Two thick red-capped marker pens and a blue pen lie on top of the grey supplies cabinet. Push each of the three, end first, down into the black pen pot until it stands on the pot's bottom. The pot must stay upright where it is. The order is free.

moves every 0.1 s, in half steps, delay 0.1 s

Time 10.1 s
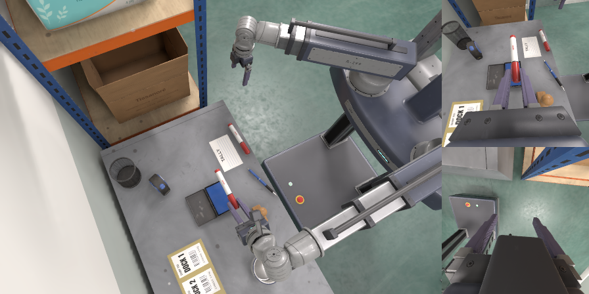C569 R528744420500600500455500589080e552681414 L518721292466564569590500544019e562681261

hold
L500498498
hold
hold
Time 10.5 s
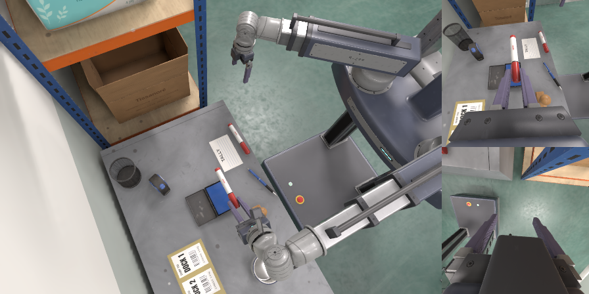C569 R528741420500600500455500589080e552679414 L518720292466565568590500544019e562679261

hold
L481494507493506517500
L457490514487512534500
L434486521476518551500
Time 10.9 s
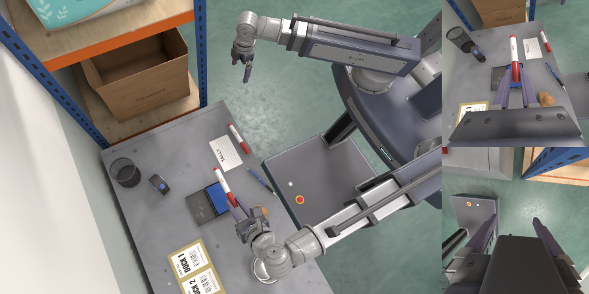C569 R528741420500600500455500589080e552679414 L515719293462564567591512540019e561679263

L420482524469522562500
L413480526462522567500
L414478524458520565500
L416478522452518562500
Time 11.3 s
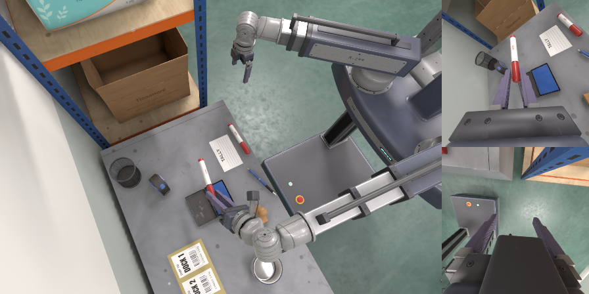C569 R528741420500600500455500589080e552679414 L498716298444559558580558518019e556679272

L416478522449518559500
L418480522443516556500
L420480520442514552500
L422480519438514547500
